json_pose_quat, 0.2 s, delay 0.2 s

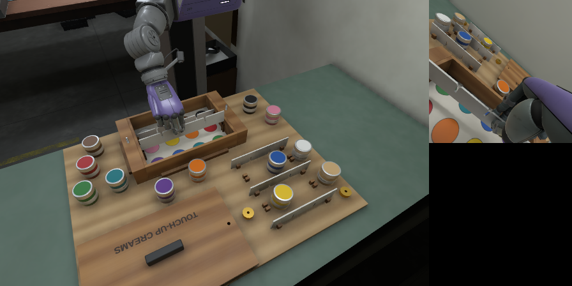R 584 -272 897, 2 1 -100, 100 3 2, 0, tips 14 40 122, 23 55 121, 7 54 122, -8 29 65, -17 31 57. Base. Camera 1060 -397 1384, -59 30 -75, 45 89 0
{"arm": {"position": [0.584, -0.272, 0.897], "rotation": [0.004, 0.697, 0.717, 0.011], "gripper": 0.000, "thumb": [0.014, 0.040, 0.122], "index": [0.023, 0.055, 0.121], "middle": [0.007, 0.054, 0.122], "ring": [-0.008, 0.029, 0.065], "little": [-0.017, 0.031, 0.057]}, "base": [0.000, 0.000, 0.000]}

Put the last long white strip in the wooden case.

{"arm": {"position": [0.584, -0.272, 0.893], "rotation": [0.001, 0.697, 0.717, 0.016], "thumb": [0.015, 0.048, 0.119], "index": [0.023, 0.052, 0.120], "middle": [0.006, 0.049, 0.120], "ring": [-0.008, 0.029, 0.063], "little": [-0.016, 0.031, 0.059]}}
